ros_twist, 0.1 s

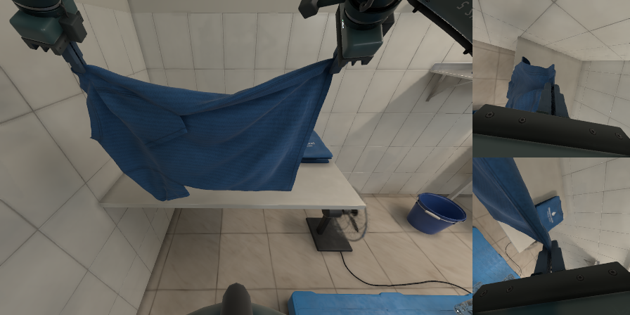R 544 -222 1344, 70 -20 -69, 70 -3 72, 4. L 566 371 1342, 50 29 -82, 86 -4 51, 3. Base. Head 0 36. Camera 117 0 1400, 81 0 -59, 0 -100 0

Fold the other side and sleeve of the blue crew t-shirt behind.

right_twist: {linear: {x: 0.001, y: -0.010, z: -0.016}, angular: {x: 0.01, y: 0.09, z: 0.04}}
right_gripper: {position: 0.002}
left_twist: {linear: {x: 0.001, y: 0.005, z: -0.021}, angular: {x: 0.00, y: 0.04, z: -0.05}}
left_gripper: {position: 0.001}
cmd_vel: {linear: {x: 0.000, y: 0.000}, angular: {z: 0.00}}
head: {pan: 0.00, tilt: 0.00}
